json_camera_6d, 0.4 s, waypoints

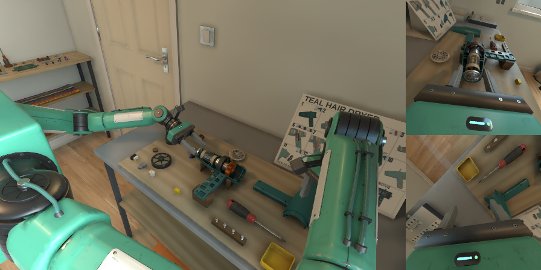R 270 167 538, -1 82 58, -37 -54 76, 79. L -18 50 904, 73 63 -27, -62 44 -65, 49. Base. Camera 651, 2 -81 -58
{"right": {"position": [0.270, 0.167, 0.538], "rotation": [-0.929, 0.208, -0.307, -0.371, -0.538, 0.757], "gripper": 0.079}, "left": {"position": [-0.018, 0.050, 0.904], "rotation": [0.291, -0.638, -0.713, -0.618, 0.443, -0.649], "gripper": 0.049}, "base": [0.000, 0.000, 0.000]}

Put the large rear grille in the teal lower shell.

{"right": {"position": [0.224, 0.110, 0.673], "rotation": [-0.999, 0.045, 0.012, -0.016, -0.571, 0.821], "gripper": 0.079}, "left": {"position": [-0.061, 0.005, 0.893], "rotation": [0.338, -0.501, -0.797, -0.738, 0.385, -0.554], "gripper": 0.049}, "base": [0.000, 0.000, 0.000]}
